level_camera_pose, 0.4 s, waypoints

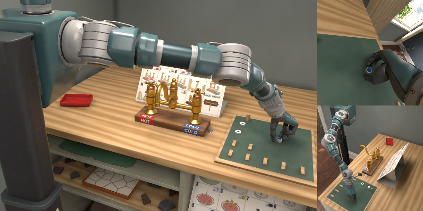R 478 625 993, 0 100 -1, 92 1 38, 27, tips 15 25 125, 24 67 125, 6 68 126, -10 40 63, -21 39 57. Base. Camera 1512, 1 45 89, 100 -2 0
R619656498500600499592501538027t500500500i500500500m500500500r500500500l500500500 B500500500

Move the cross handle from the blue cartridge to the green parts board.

R620646498500600499592501538027t500500499r500500503l500500502
